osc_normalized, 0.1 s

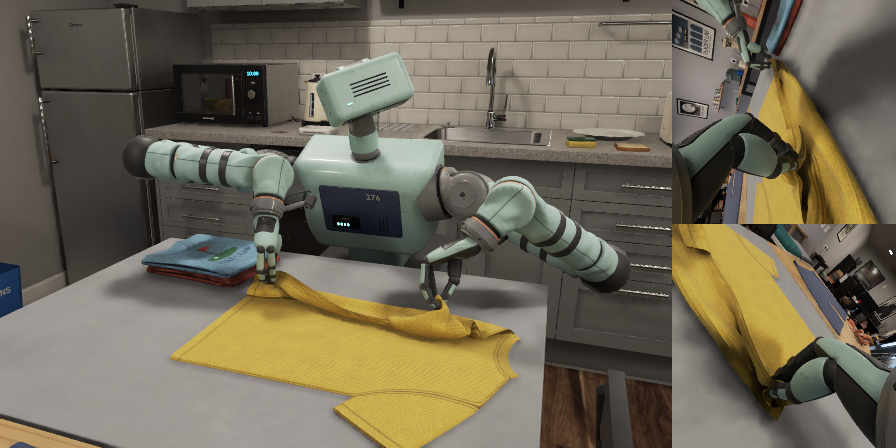R 478 -75 843, -1 0 -100, 97 24 -1, 0, tips 11 30 105, 18 41 105, 3 40 106. L 501 242 851, 39 0 -92, -19 98 -8, 0, tips 13 -35 104, 18 -41 105, 3 -40 106. Base. Camera 1370 388 1242, -90 -34 -28, -35 94 0

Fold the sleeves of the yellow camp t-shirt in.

[-0.006, -0.008, 0.021, -0.005, 0.005, -0.006, 1.00, 0.000, 0.000, 0.000, 0.000, 0.000, 0.000, 0.000, 0.000, 0.000, -0.008, 0.003, 0.045, -0.004, 0.025, 0.000, 1.00, 0.000, 0.000, 0.000, 0.000, 0.000, 0.000, 0.000, 0.000, 0.000, 0.000, 0.000, 0.000]
